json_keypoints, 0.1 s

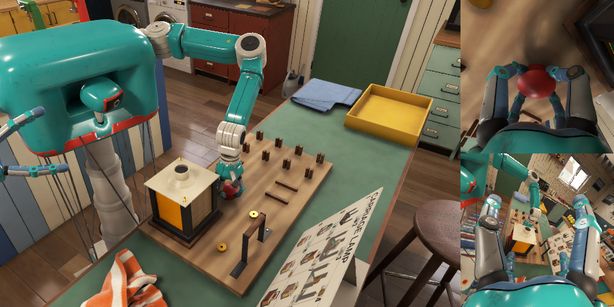R 416 -215 1273, -4 100 -7, 97 2 -26, 126, tips 0 -73 123, 72 0 123, 0 72 123, -72 0 123. L 452 220 905, -1 -1 -100, 24 -97 1, 42, tips 0 26 122, 28 0 122, 0 -29 123, -28 0 122. Camera 1014 -299 1628, -59 54 -60, 67 74 2
{"right": {"points": [421.2, -334.6, 1281.6, 345.9, -216.6, 1292.3, 486.9, -213.5, 1254.2], "thumb": [0.0, -72.6, 123.2], "index": [72.4, 0.0, 123.3], "middle": [0.0, 72.4, 123.3], "ring": [-72.4, 0.0, 123.3]}, "left": {"points": [453.4, 221.2, 1025.0, 459.5, 189.4, 905.3, 444.4, 249.9, 904.7], "thumb": [0.0, 26.5, 121.8], "index": [27.6, 0.0, 121.8], "middle": [0.0, -29.3, 122.6], "ring": [-28.2, 0.0, 122.3]}}

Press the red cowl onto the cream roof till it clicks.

{"right": {"points": [421.1, -334.7, 1281.6, 345.8, -216.5, 1292.3, 486.9, -213.6, 1254.2]}, "left": {"points": [453.4, 221.0, 1049.8, 457.9, 196.1, 930.1, 446.2, 242.6, 929.6], "thumb": [0.0, -5.3, 103.0], "index": [-15.1, 0.0, 90.5], "middle": [0.0, 15.8, 89.1], "ring": [16.4, 0.0, 89.1]}}
